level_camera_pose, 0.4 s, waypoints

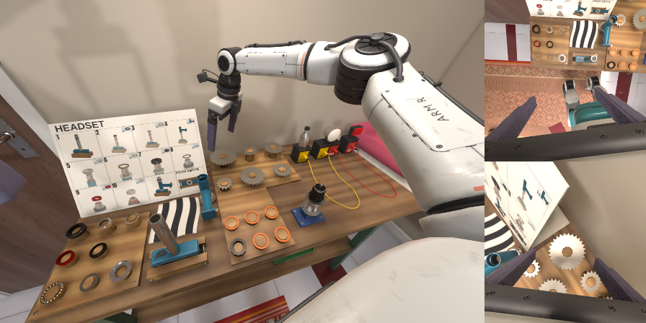R -76 322 530, -19 97 14, 45 -4 89, 128. L -244 90 52, 0 100 0, 89 0 46, 128. Base. Camera 474, 0 64 77, 100 0 0
R481581382481597514545496589128 L439522263500600500589500546128 B500500500

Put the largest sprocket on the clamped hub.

R480600387488599507548499588128
